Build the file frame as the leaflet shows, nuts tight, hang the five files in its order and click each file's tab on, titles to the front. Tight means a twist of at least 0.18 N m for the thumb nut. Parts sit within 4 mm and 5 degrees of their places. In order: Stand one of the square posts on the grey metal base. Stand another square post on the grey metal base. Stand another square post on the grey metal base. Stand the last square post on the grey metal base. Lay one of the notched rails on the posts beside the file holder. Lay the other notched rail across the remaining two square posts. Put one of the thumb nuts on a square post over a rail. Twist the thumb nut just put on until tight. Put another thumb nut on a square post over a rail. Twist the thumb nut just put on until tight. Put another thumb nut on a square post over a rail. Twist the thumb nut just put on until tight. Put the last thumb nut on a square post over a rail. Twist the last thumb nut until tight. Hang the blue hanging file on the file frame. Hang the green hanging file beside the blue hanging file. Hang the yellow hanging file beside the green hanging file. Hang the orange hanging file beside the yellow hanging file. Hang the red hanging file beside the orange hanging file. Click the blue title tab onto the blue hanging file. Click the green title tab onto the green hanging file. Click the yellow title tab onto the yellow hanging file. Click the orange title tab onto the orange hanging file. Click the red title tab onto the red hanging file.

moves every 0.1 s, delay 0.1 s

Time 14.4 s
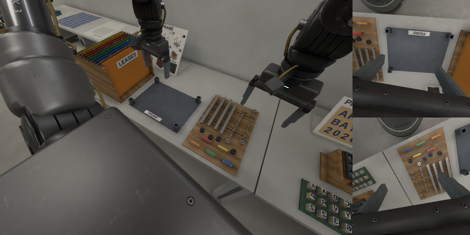C554 R562577314500600500427500568110e593498261 L479584376500600500427500568110e423497356 E543554

hold
B500500502
B499500507
B498500514
B496500522
B495500529
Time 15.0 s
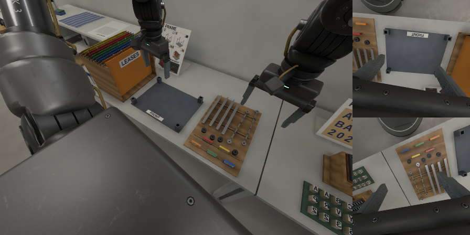C554 R562577314500600500427500568110e592498261 L479584376500600500427500568110e422497356 E543554

L498500499 B494500536
B494500542
R499500500 L499500500 B493500549
B491500555
B490499561
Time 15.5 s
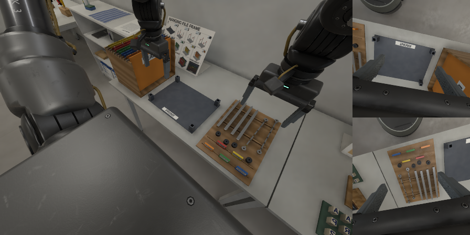C554 R561577314500600500427500568110e592498261 L479584376500600500427500568110e422497356 E543554

L498499499 B490499566
R499499500 B489499571
B488499575
B488499578
B487499582
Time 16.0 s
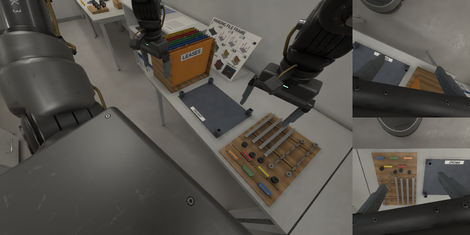C554 R561577314500600500427500568110e592498261 L479584376500600500427500568110e422497355 E543554

B487499583
L499500499 B486499587
B486499588
R499500499 B486499589
L500499499 B486499589
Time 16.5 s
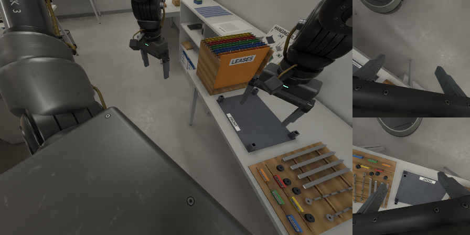C554 R562577314500600500427500568110e593498261 L478584376500600500427500568110e422497355 E543554

B486499590
B486499588
B487499585
B487499585
B487499582
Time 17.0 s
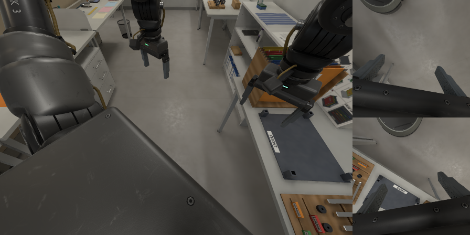C554 R561577314500600500427500568110e592498261 L479584376500600500427500568110e422497356 E543554

B487499578
B488499573
R501499499 L501499499 B489499569
B490499565
B491499559
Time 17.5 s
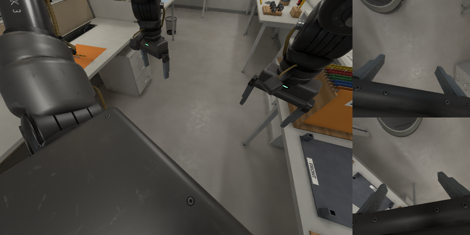C554 R561577314500600500427500568110e593498261 L479584376500600500427500568110e422497356 E543554

B492499552
L501500500 B492499547
R501500499 B494499540
B495499534
L502500500 B496500526
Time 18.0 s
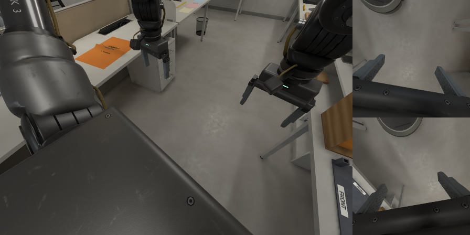C554 R562577314500600500427500568110e593498261 L479584376500600500427500568110e423497356 E543554

L502500500 B497500519
R501500499 B498500512
R502500499 L502499499
B503500501
B510500500
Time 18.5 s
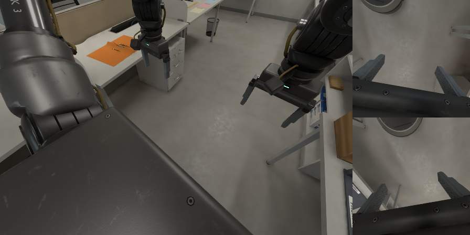C553 R562577314500600500427500568110e593498261 L479584376500600500427500568110e423497356 E543554

B519500500
B526500501
B533500501
B541500502
B547500501
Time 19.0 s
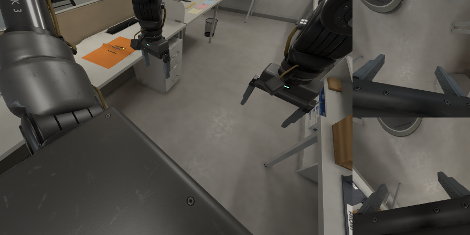C553 R562577314500600500427500568110e593498261 L479584376500600500427500568110e423497356 E543554

B553500501
B559500501
R501501501 B564500501
B568500500
B570500500
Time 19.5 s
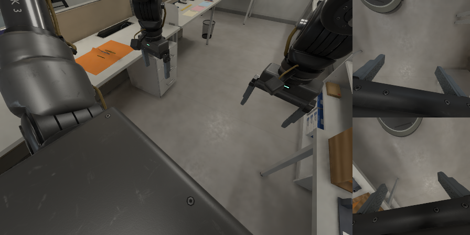C554 R562577314500600500427500568110e590498258 L479584376500600500427500568110e420497353 E543554

B573500500
L500500500 B574500500
B577500500
B575500500
B575500500
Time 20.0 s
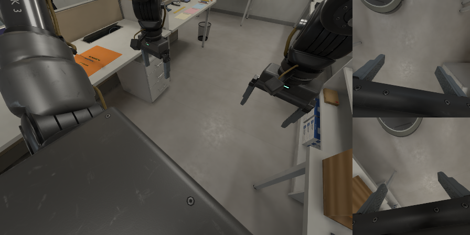C554 R562577314500600500427500568110e590498258 L479584376500600500427500568110e420497353 E543554

B573500500
B571500500
B567500500
B564500500
B559500500
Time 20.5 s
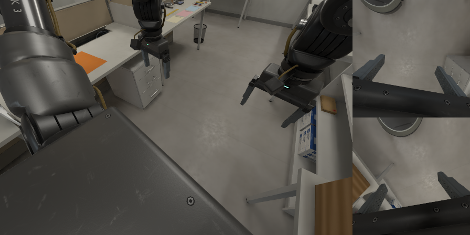C554 R562577314500600500427500568110e593498261 L479584376500600500427500568110e423497356 E543554

B553500499
B549500500
B542500500
B535500500
B527500500
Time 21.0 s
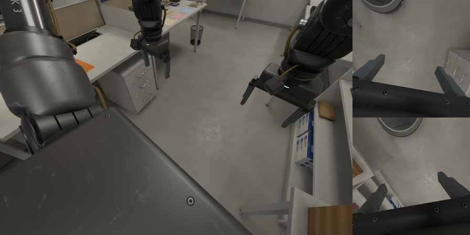C554 R562577314500600500427500568110e592498260 L479584375500600500427500568110e422497355 E543554

B519500500
B511500500
B505500498
B501500494
B500500486
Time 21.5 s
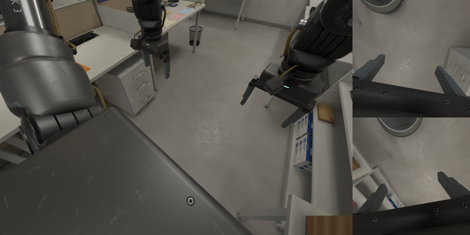C554 R562577314500600500427500568110e593498261 L479584376500600500427500568110e423497356 E543554

B500500477
L502500500 B501500468
L503500500 B502500460
R502500499 B503500452
B502499446
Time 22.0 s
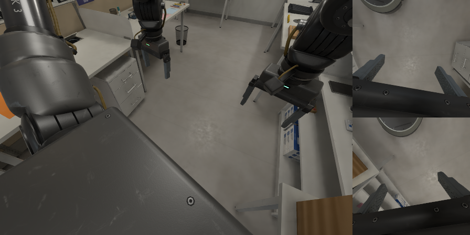C554 R562577314500600500427500568110e593498261 L479584376500600500427500568110e423497356 E543554

B502499439
L501499499 B503499433
B504499428
B503499424
L501500500 B503499420
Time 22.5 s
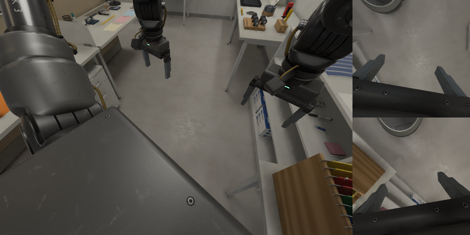C554 R562577314500600500427500568110e593498260 L480584376500600500427500568110e423497356 E543554

B504499417
R500499498 B504499416
R501500499 B504499412
L501500500 B504499413
B504499414
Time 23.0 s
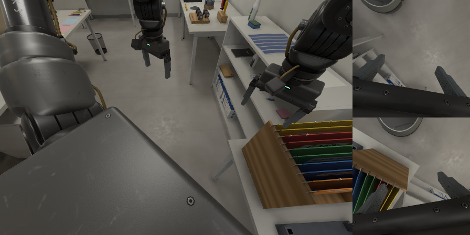C554 R562577314500600500427500568110e593498260 L480584376500600500427500568110e423497356 E543554

B503499415
B503499417
B503499422
B503499425
B503499429
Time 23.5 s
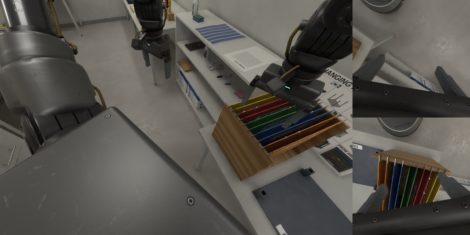C554 R562577314500600500427500568110e592498263 L480584376500600500427500568110e420497354 E543554

B503499435
B502499441
R499499500 L499499499 B501499449
L498499499 B501499456
B502499462
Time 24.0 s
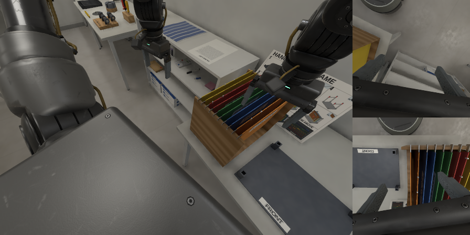C554 R562577314500600500427500568110e593498261 L480584376500600500427500568110e423497356 E543554

R499500500 B501499471
B500499481
L499500500 B500499489
R497499500 L497500499
hold
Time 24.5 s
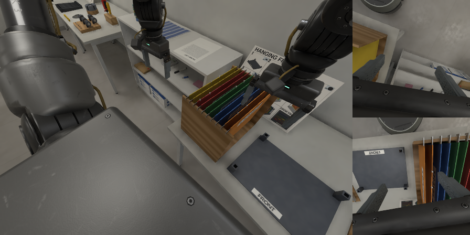C554 R562577314500600500427500568110e593498261 L479584376500600500427500568110e423497356 E543554

hold
hold
hold
B500500500 E499500
E487499
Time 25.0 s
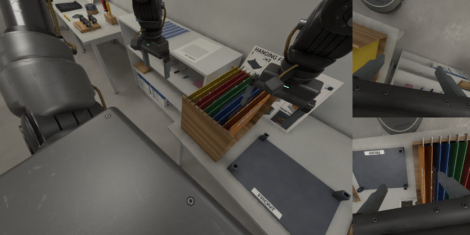C554 R562577314500600500427500568110e593498261 L479584376500600500427500568110e423497356 E543554

E464497
E432494
E400492
E371489
E350488
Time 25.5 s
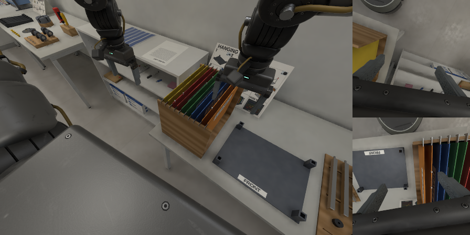C552 R530577331500600500408500538110e577498292 L431584359500600500408500538110e385497321 E522552

E339487
E339487
E348487
E368489
E394491
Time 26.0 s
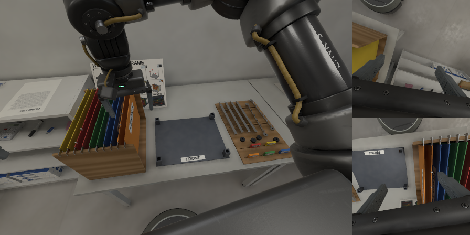C548 R450578323500600500408500460110e512499330 L361586271500600500408500460110e357499212 E476548

E429494
hold
hold
hold
hold
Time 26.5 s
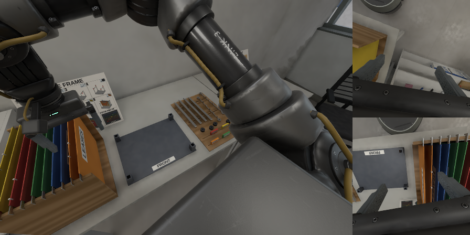C547 R430579308500600500421500439110e488499330 L356586236500600500421500439110e367499177 E462547

hold
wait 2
R506504507500513500460e507495503
R512509516500528500460e515491507
R519513525500543500460e520492513
R523516530500551500460e521503523
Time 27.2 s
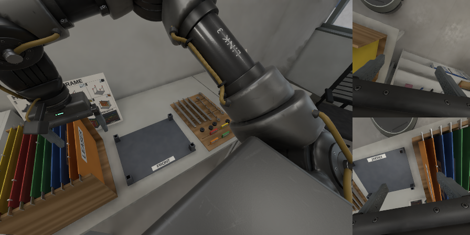C547 R434582313500600500405500469092e492497333 L356586236500600500421500439110e367499178 E462547

R524517532500555500460e521514531
R524519532500557500460e522519533
R523518532500556500471e523512526
R524518531500556500500e524509522
R524517531500557500500
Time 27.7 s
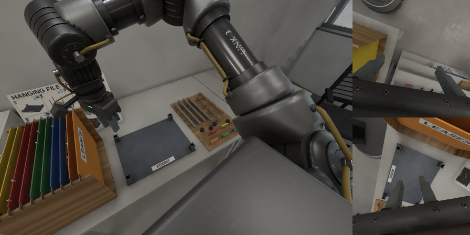C547 R446591329500600500421500561034e503503346 L356586236500600500421500439110e367499177 E462547

R525518531500557500500
R524518532500557500500e524514521
R524518532500556500500e524508516
R524517532500556500500e524511516
R524517531500556500500e524517517
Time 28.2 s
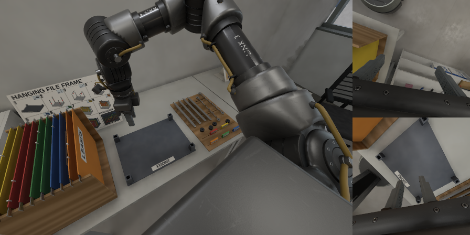C547 R458600345500600499508501600034e516510357 L356586236500600500421500439110e367499177 E462547

R524518532501557499500
R524518532501556499500
R524517532500556500500
R524517531500556500500e524513511
R524518531500556500500e522509508
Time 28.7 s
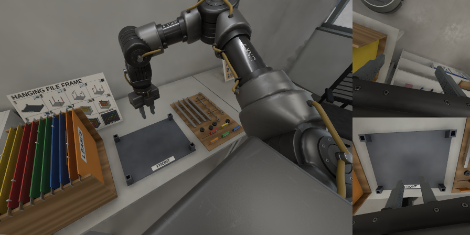C547 R470609361500600499588500548034e529520364 L356586236500600500421500439110e367499177 E462547

R524517532501557500500e520510507
R524518531501557500500
R524518532500557500500
R524519532500556500500
R524518532500556500500
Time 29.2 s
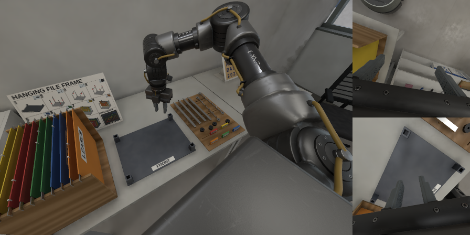C547 R484619379500600500583500444034e540529368 L356586236500600500421500439110e367499177 E462547

R524518532501556499500e517518505
R523517531500556499500e514517504
R523518531500557500500e514516503
R524518532501557500500
R525518532501556500500
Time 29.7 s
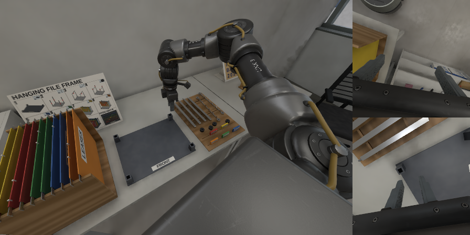C547 R496628395500600500498500400034e547538371 L356586236500600500421500439110e367499177 E462547

R524517532500556500500
R524518531500556500500e505514501
R522517530500555500500e502511501
R519514526501546500500e499511500
R514510520501535500500e500509501
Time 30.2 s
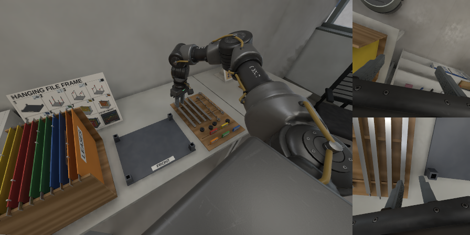C547 R506636409500600500424499435034e549545371 L356586236500600500421500439110e367499177 E462547

R509507511501520499500e499506501
R503501504500507500500e499502500
hold
hold
hold
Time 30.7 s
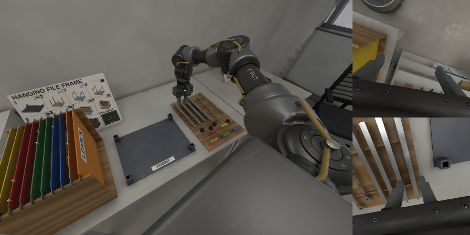C547 R509638412500600500414500450034e549547371 L356586236500600500421500439110e367499177 E462547

R501512498
R502524497501500500500
R502533496
R502532497
R501526498
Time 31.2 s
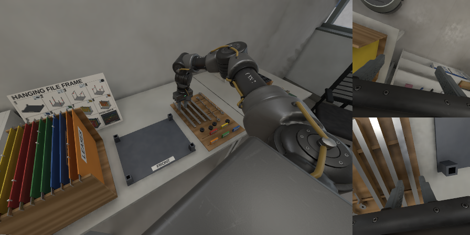C547 R509649410500600500414500450034e549554371 L356586236500600500421500439110e367499177 E462547

R500518499
R500510500
R500505500
hold
hold
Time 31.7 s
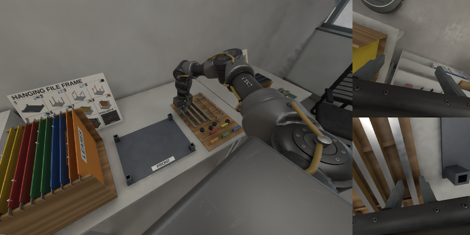C547 R509655410500600500414500450034e548558371 L356586236500600500421500439110e367499177 E462547

R501500500500500500466
hold
hold
hold
hold
hold
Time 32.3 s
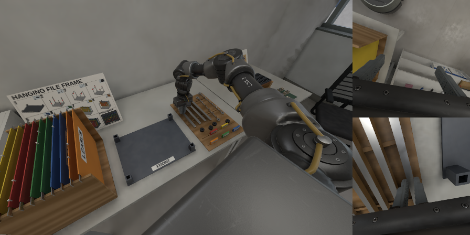C547 R509655410500600500414500450013e548558371 L356586236500600500421500439110e367499177 E462547

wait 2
R500485500
R499469500
R496453499500498501500e509470502
R493446495498496503500e510467500
R483446489496492508500e510469498
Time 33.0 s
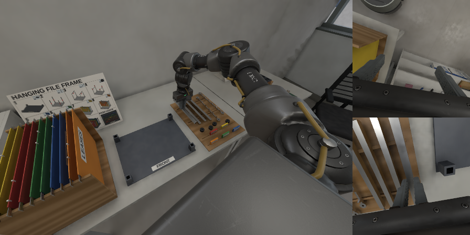C547 R508639410498600500415498447013e552548371 L356586236500600500421500439110e367499177 E462547

R470452483494487513500e510477498
R458465476493481518500
R450473472492477522500
R446483469493476525500
R444485469495476527500
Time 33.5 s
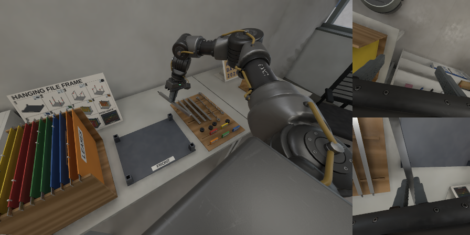C547 R487621398470594484441469426013e556543371 L356586236500600500421500439110e367499177 E462547

R443486467497476530500
R444486468499477531500e504518500
R444486468501479532500e503521501
R443485468502481533500e499524499
R444484468503483534500e496531500
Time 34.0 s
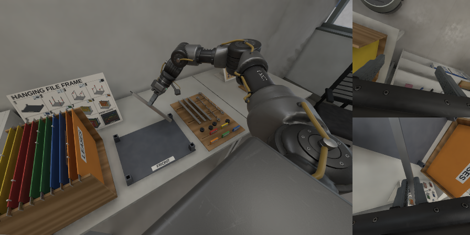C547 R459614382436569465495452413013e556551371 L356585236500600500421500439110e367499177 E462547

R445483469505484535500
R446484470507487535500
R447483470507489535500
R446483469508491536500
R448485470509493536500
